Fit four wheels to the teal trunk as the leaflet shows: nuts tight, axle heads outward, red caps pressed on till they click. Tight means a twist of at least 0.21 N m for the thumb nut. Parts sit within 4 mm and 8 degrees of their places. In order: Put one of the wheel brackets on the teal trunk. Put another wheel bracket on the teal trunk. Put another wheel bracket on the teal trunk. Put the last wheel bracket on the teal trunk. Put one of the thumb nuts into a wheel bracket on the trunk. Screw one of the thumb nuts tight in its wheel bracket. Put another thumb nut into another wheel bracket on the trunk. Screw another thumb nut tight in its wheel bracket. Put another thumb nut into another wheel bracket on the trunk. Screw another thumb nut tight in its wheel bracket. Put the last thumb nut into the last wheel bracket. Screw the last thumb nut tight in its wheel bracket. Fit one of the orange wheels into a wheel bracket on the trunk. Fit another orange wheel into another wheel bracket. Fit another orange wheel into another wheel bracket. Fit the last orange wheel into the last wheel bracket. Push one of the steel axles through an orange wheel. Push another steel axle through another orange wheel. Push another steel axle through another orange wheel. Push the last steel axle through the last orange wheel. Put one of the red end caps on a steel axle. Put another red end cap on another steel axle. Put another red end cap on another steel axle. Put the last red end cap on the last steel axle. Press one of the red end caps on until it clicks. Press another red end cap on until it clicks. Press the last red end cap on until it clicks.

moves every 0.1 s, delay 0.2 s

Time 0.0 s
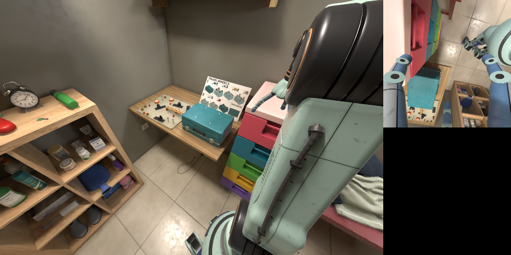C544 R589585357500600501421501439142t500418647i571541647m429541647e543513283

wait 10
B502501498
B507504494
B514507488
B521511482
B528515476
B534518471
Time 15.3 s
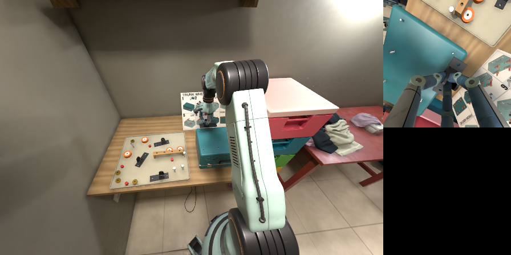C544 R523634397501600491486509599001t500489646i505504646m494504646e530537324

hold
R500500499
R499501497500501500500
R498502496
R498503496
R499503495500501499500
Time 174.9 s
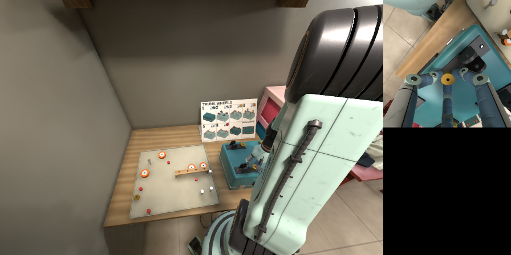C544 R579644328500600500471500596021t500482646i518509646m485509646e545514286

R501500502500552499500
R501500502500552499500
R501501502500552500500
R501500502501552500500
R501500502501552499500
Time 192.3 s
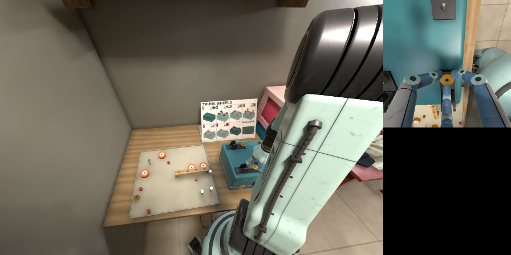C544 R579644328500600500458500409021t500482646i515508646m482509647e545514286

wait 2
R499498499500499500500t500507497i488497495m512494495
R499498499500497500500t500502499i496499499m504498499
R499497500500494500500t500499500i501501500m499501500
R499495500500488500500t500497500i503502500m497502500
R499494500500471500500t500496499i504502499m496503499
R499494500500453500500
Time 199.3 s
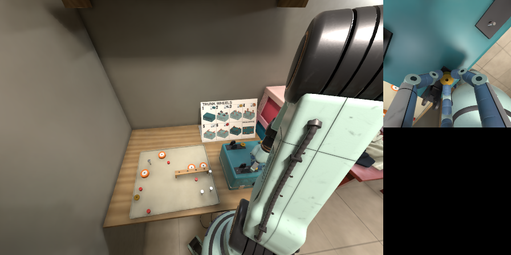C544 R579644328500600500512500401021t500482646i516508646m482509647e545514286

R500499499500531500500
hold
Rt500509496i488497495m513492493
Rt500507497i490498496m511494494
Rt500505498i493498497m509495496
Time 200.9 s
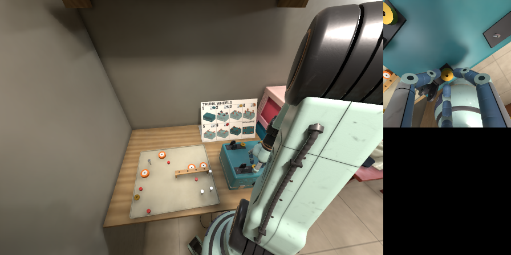C544 R579642328500600500554500416031t500477646i520511646m478512647e544513284

R500500500500443500500i501501500
R500500500500444501500
R500500500500443501500
R500500500501444500500
R500500500501444500500
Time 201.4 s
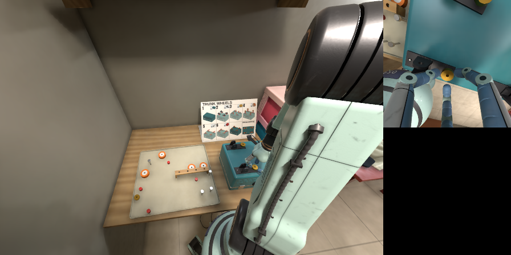C544 R579642328500600500600500508033t500475646i521512647m478512647e544513284

R500500500500444501500
R500500500500444501500
R500500500500443500500
R500500500500443500500
R500500500500443500500
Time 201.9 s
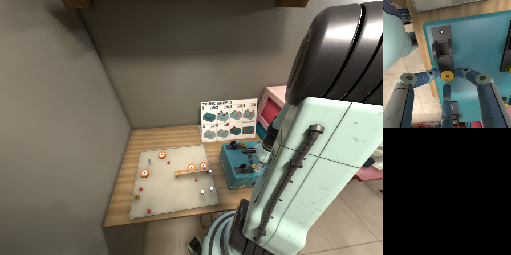C544 R579642328500600501540500592033t500475646i521512647m478512647e544513283

R500500500500443500500
R500500500500443500500
R500500500500444500500
R500500500500443500500
R500500500500443501500
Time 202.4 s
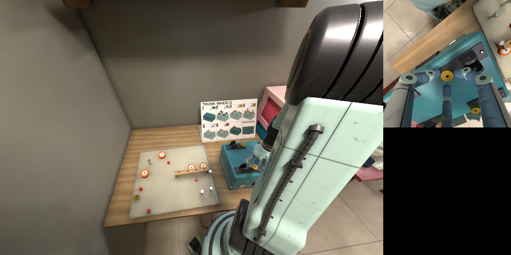C544 R579642328500600500438500578033t500475646i521512646m478512647e544513283

R500500500500443501500
R500500500501443500500
R500501500501444500500
R500502500500447500500
R500502500500468500500
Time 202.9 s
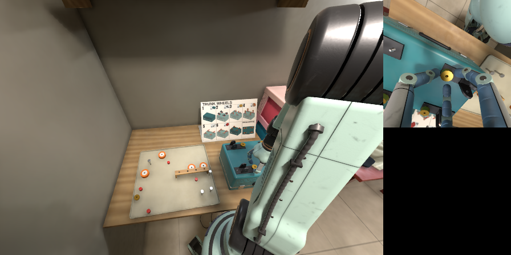C544 R579642328499600500400499492033t500475646i521512646m478512647e544513283

R500501500500489500500
R500500500
hold
hold
hold
hold
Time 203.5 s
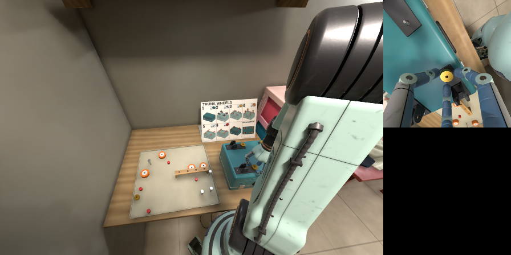C544 R579642328500600500417500445033t500475646i521512646m478512647e544513284

R500501500
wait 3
R501504500500501500500t500504500i496498500m505498500
R501508500500504500500
R500507501500510500500t500504500i496498500m505498500
R500502501500518500500t500504500i496498500m505497500
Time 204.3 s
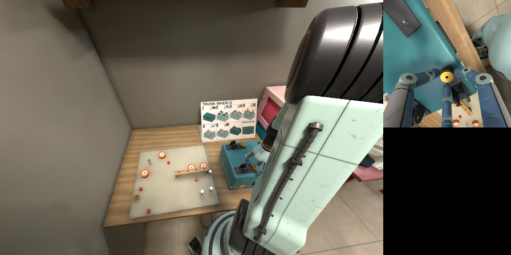C544 R579643328500600500416500445032t500476646i521512646m479512647e545513285

R500500500500532499500t500504500i498499500m505497500
R500500500500545499500t500504501i500501500m501499500
R500500500500552500500t500502499i495498498m504496497
R500500500500553500500t500506497i489495495m510493494
R500500500499552500500t500510494i483492491m515490491
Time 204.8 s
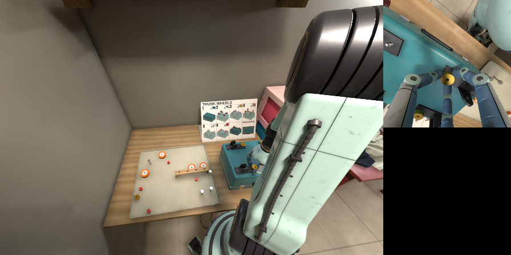C544 R579645328500600500400500491024t500481647i519509647m483511648e545514286

R500500500499551500500t500511494i482492491m516490491
R500500500500553499500
R500499500500553499500i483494492
R500499500500552499500i483494492m515489492
R501499500500553500500
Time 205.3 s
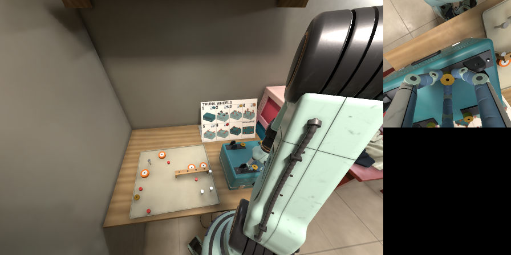C544 R579645328500600500440500580021t500482646i518508646m485510646e545514286

R500499500499552500500
R500499500499553499500
R501499500500552499500
R501499500500552499500
R501499500500552500500
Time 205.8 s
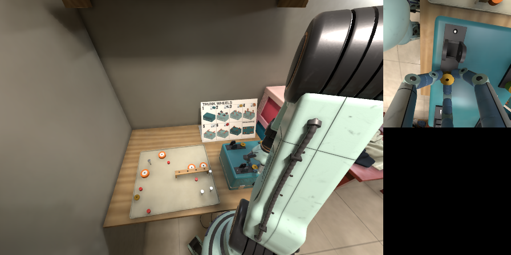C544 R579645328500600499535501594021t500482646i517508646m484510647e545514286

R500499500500553500500
R500499500499552500500
R500499500499552500500i483495492
R501499500500553499500
R501499500500552499500
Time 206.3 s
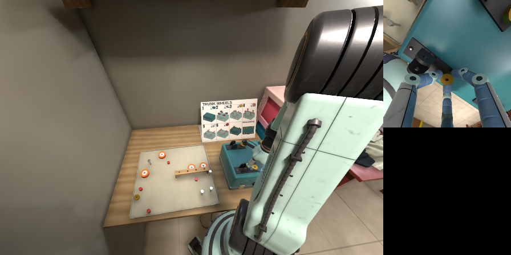C544 R579645328500600499598501522021t500481646i517508646m484509647e545514287

R500499500500553499500
R500499500500550500500
R500499500500530500500
R500499500500511500500i483497492m513487491
hold
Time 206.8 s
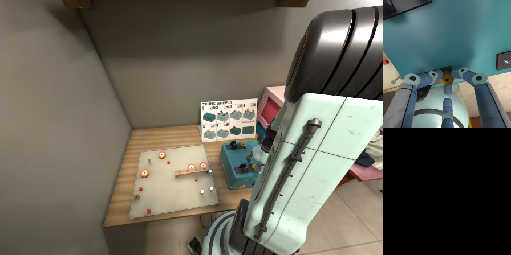C544 R579645328500600500572500431021t500481646i518507646m485511647e545514287

hold
R501499501500499500500t500509496i488497495m510491494
R501499501500497500500t500503499i496499499m503496499
R501498501500494500500t500499500i501500500m499501500
R501496500500490500500t500497500i503501500m498501500
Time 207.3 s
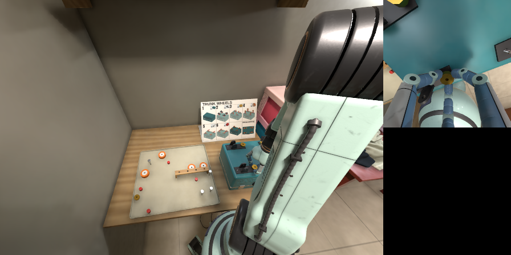C544 R579645328499600500565500424021t500481646i517508646m486512647e545514287

R500494500500483499500t500495500i504502500m497502499
R500494500500476499500
R500497500500474500500t500499500
R500500500500475501500t500499500i501502500m496500500
R500501500500484500500
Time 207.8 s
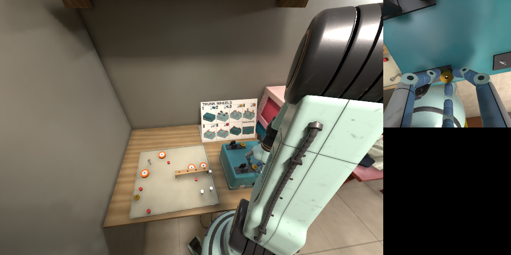C544 R579643328501600500583499445030t500476646i521510647m483514647e544513285

Ri500502500m497499500
hold
Rm499499500
Rt500504500i495498500m504497500
R499502500m504497500
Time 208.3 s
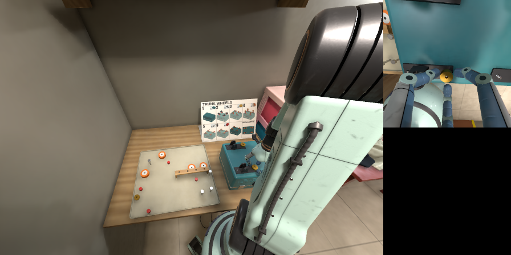C544 R579643328501600500594499467033t500475646i521512647m479513647e544513285

R499505500t500504500m504497500
R499505500t500504500i495497500m504497500
Rt500499500m504497500
R500502500t500504498i494496497m507496497
Rt500514494i482489489m519489489
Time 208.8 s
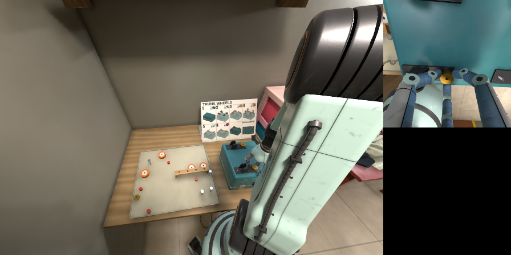C544 R579644328501600500594499467025t500479646i517510647m482510647e545514286

Rt500524487i472484479m529484479
R499501500500501501500t500525486i469483477m531483477
R499501500500507500500
R500500500500514500500
R500500500500517500500i470484478m530482477
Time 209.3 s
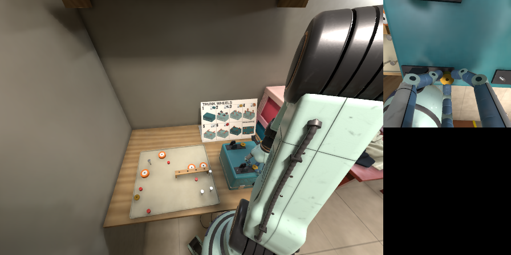C544 R579645328500600500593500464020t500482645i515508646m484509646e545514286

R500500500500518500500i469486478
R500500500500518500500t500517492i474491484m522483484
R500500500500518500500t500515493i475494486m519483486
R500500500500517500500t500516492i473495485m519481485
R500500500500517500500t500518490i469494482m522478482
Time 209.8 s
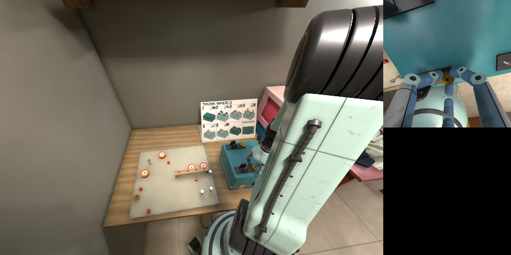C544 R579645328500600500577500436020t500483645i517504646m487513646e545514286

R500500500500518500500t500521488i466493479m524476479
R500500500500517500500t500522487i465493477m525474477
R499500500500513500500i465494477
R499500500500509500500i464495478m524473477
R499500499500507500500
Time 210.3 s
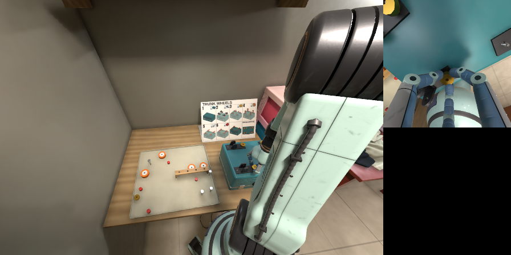C544 R579645328500600500553500415019t500483645i517503645m487513646e545514286

R499500499500506500500t501521488i464496477m523471477
R499500499500506500500
R500500500500498500500t501521488i463498478m523470477
hold
hold
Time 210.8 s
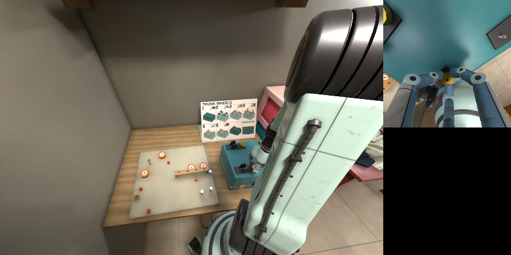C544 R579645328500600500544500410019t500483645i517504645m487513645e545514286

Rt501521488i463499477m523470476
hold
Rt500511495i480495490m514483490
Rt500499500i500499500m501500500
Rt500498500i502501500m499501500
Rt500496500i503503500m497502500
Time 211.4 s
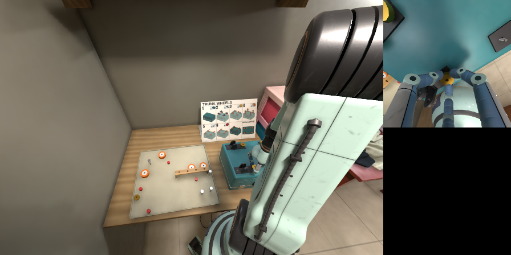C544 R579645328500600500548500412019t500483645i516505645m486513646e545514286

hold
hold
Rt500501500
Rm499500500
R500494500
R500484500
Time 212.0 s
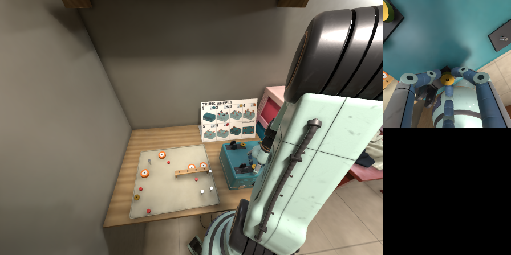C544 R579645328500600500547500412028t500478645i520506646m483515646e545514286

R493476500500494500500t500499500i501502500m498500500
R482471502500482500500t500497501i501504501m497499501
R470472505500470500500t500496501i501504501m497498500
R459476508500462500500i501504501m497498500
R453481509500457501500t500498501
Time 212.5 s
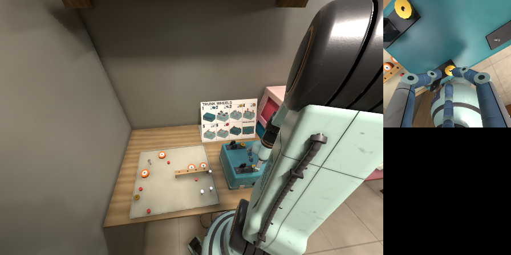C544 R575635328500600500558500418029t500479645i521508646m482515646e539512278

R449486509499454501500
R449491508499453501500
R448494508500453502500
R446496506500452502500
R446499504500452502500
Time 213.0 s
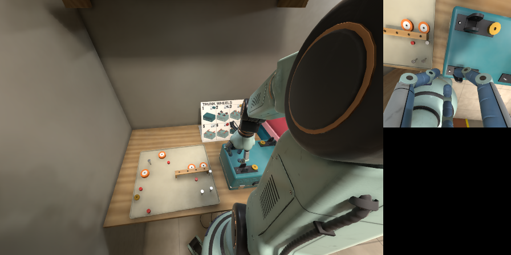C544 R552626332502600500597498477033t500475647i521512647m479513646e534510265

R446502502500452502500
R447505501499452501500
R447507499499453501500
R446509496500452502500
R447511493500454502500
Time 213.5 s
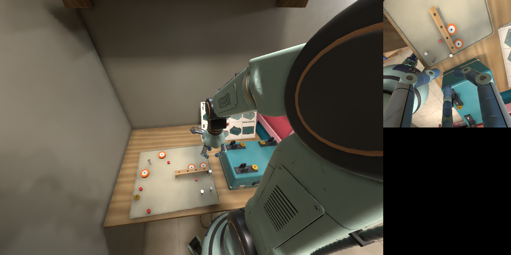C544 R520625334502600500572499570033t500475647i522512647m479513646e535510267

R448513492499455502500
R449515490499456502500
R450517488499457501500
R451519485499457501500
R452520484499459502500
